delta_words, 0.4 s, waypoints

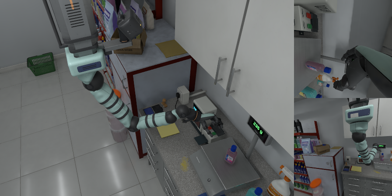R 335 1080 842, 56 58 -60, 73 0 68, 69, tips 15 5 124, 24 89 125, 5 89 125, -11 40 66, -27 38 60. Base. Camera 2336, -4 69 73, 100 6 0

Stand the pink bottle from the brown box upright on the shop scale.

R left 4 up 2 away 1 tipaway 0 open 1t500500500i500500500m500500500r500501500l500500500 B500500500
